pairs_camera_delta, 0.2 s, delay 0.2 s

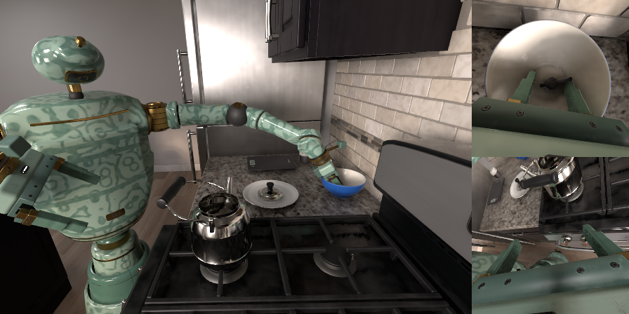R -290 84 447, 67 45 59, 25 61 -75, 110. L 380 108 835, 60 78 18, -20 37 -91, 51. Camera 1362, -5 -93 -36

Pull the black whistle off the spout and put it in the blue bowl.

R: position x=+13 y=-3 z=+4 rotation rx=+7.7 ry=+4.8 rz=+4.0 grip=-9 | L: position x=-17 y=-27 z=-7 rotation rx=+0.2 ry=+0.0 rz=+0.0 grip=+1
